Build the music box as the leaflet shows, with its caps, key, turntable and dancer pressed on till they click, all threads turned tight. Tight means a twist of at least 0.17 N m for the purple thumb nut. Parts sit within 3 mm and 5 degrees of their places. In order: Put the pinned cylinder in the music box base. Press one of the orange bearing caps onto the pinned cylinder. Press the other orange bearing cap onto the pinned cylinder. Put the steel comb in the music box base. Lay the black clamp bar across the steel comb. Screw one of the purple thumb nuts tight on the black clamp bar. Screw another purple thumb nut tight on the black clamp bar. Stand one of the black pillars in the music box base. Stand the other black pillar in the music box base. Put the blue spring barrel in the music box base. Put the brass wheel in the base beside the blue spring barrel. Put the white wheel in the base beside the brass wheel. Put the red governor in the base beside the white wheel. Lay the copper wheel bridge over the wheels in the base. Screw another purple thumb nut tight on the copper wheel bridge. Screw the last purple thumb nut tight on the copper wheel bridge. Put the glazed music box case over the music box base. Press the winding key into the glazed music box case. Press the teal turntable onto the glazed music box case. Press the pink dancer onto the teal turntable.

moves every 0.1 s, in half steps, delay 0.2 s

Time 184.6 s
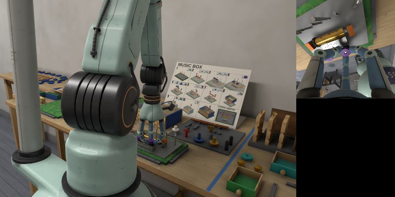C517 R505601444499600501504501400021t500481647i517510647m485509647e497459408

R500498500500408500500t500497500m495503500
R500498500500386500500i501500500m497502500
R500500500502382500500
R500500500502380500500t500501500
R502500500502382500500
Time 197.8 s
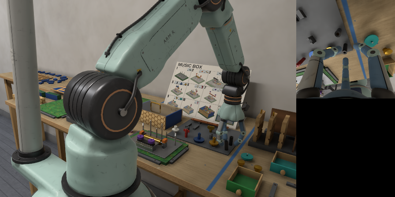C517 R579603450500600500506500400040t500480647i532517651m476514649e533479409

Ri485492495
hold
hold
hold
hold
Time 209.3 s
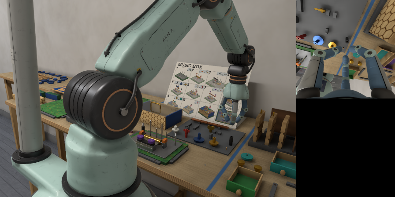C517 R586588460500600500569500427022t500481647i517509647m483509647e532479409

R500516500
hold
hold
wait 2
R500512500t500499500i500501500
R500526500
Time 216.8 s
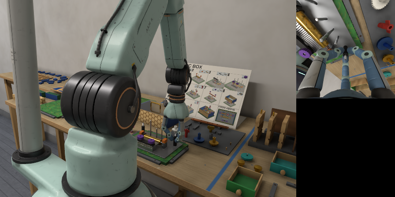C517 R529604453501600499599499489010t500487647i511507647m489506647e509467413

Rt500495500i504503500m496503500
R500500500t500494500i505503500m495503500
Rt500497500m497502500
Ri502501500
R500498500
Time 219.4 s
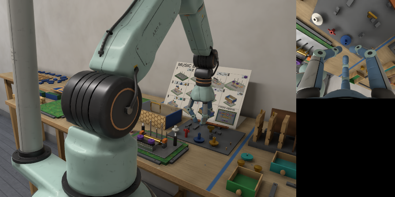C517 R555591467501600500590499455022t500481647i517510647m483510647e518471413

R500542500500502500500
R500548502
R500544502
R500534500
R500526500
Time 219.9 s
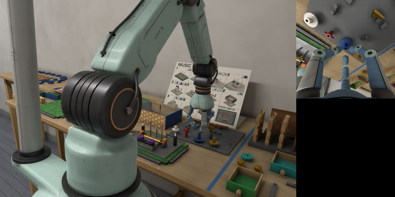C517 R555600467500600500589500455023t500480647i517510647m483510647e520475416

R500520500
hold
hold
R500500498
hold
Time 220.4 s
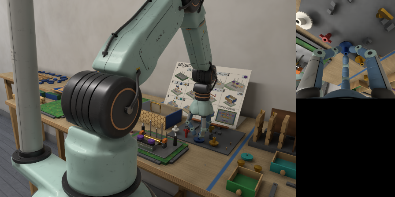C517 R555605467501600500589499455023t500480647i517510647m483510647e522479419

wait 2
Rt500505500i495497500m505497500
hold
Rt500505500i495497500m505497500
Rt500505500i495497500m505497500
Rt500505500i495497500m505497500
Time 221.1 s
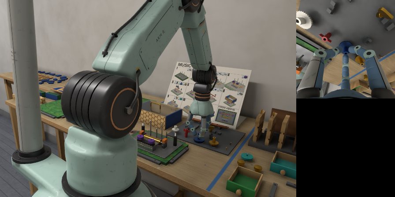C517 R555605467501600500589499455016t500484647i514508647m486508647e522479418

Rt500505500i495496499m505497499
Rt500502499i496497498m503498498
Rt500504497i493495495m507496496
hold
Ri493496496
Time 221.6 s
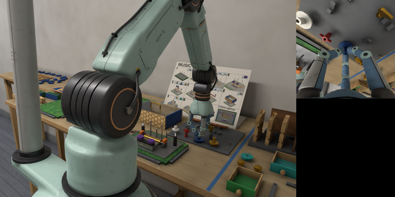C517 R555605467501600500589499455008t500488647i511506648m490506647e522479418

Rm506497497
hold
hold
R500484500
R498466502
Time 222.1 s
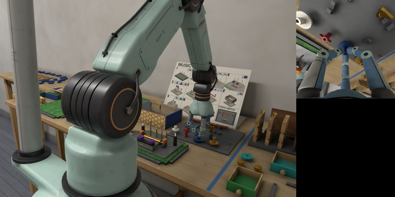C517 R555605467501600500589499455007t500488646i510506647m490505647e522479418

R492446501
R482432502500498500500
R459436503500492500500
R435452504500486500500
R417464506500482500500
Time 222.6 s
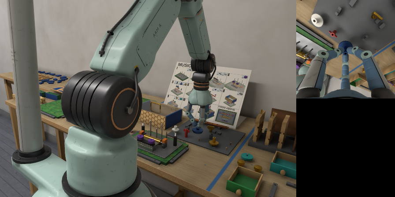C517 R551592467501600500590499457007t500488646i510506647m490505647e516470413

R406466507498480502500
R403466506498480502500
R405468506500482502500
R406470507500482502500
R410470507500482500500
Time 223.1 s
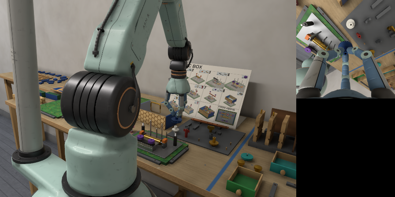C517 R529583469501600500596499472007t500488646i510506647m490505647e505463410

R419476506500484500500
R435486504500486502500
R457504503500490502500
R473516503500494502500
R486522502
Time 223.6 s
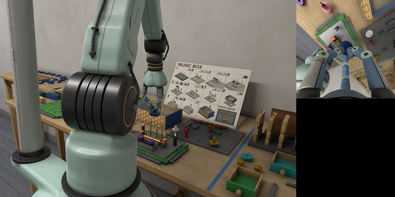C517 R507578470501600500599499487007t500488646i510506647m490505647e494458406

R494522499
R498514498
R500504500
hold
R500500500
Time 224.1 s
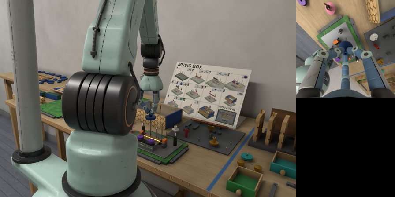C517 R505582471500600500599500488007t500488646i510506647m490505647e493459409

Ri494496496
hold
hold
R500506500500500498500
R502512500500500496500
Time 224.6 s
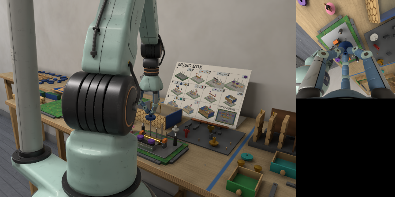C517 R504582471500600500599500488007t500488646i510506647m490505647e493459409

R500514500
R500514500
Ri495496497
hold
hold
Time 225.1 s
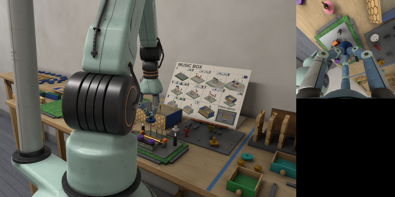C517 R505586471502600500599498488007t500488646i510506647m490505647e493460411

R500516500
R500532500
R500548500
R500556500
R500556500
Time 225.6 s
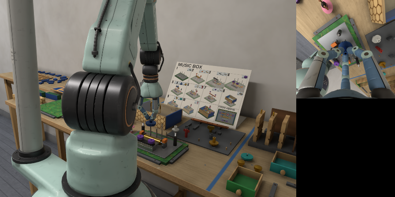C517 R505592471502600500599498488007t500488646i511506647m490505647e494463415

R500548500
R500534500
R500518500
R500506500
R500502500
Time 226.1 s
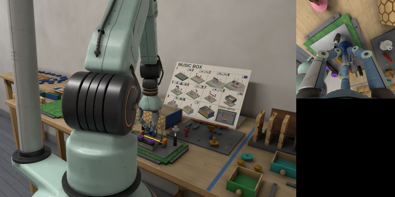C517 R505603471502600500599498488007t500488646i511506647m490505647e495469421

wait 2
Rt500502499i497498499m503499498
Rt500499500i499500500m501500500
Rt500498500i502501500m498501500
Rt500496500i503502500m497502500
hold
Rt500499500m498501500
Rm497502500
hold
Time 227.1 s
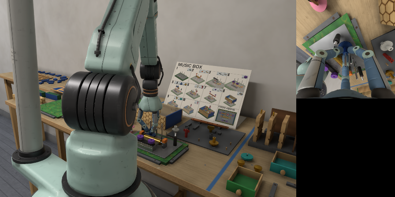C517 R505603471502600500599498488014t500484646i513507647m488507647e495469421

R500492500t500499500m499501500
R500476500
R500452500
R500426500
R510420497500502500500
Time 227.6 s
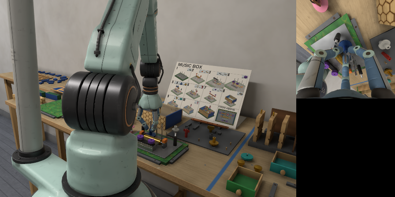C517 R505599471502600500599498488017t500483646i514508647m486508647e495468420

R525430495500506500500
R550454490498510500500
R574476485500518500500
R593492481500522502500
R599498480500524502500
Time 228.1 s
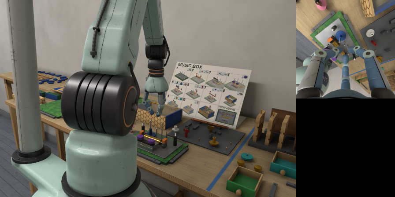C517 R512582469502600500598498483017t500483646i514508647m486508647e495459409

R601500480500524500500
R599500480500524498500
R601502478500524500500
R601500478500524500500
R599500480500524500500
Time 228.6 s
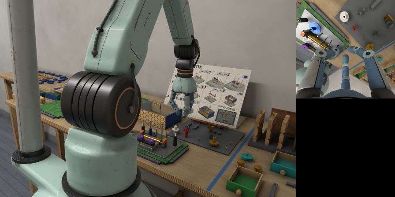C517 R539582463501600500592499461017t500483646i514508647m486508647e506461406

R595500481500522500500
R581504484500520498500
R560508487500516498500
R539518493500512498500
R523532497
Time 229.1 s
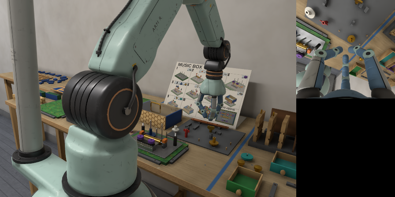C517 R564582458500600501582500443017t500483646i514508647m486508647e519466406

R510540497
R504534499
R500522500
hold
hold
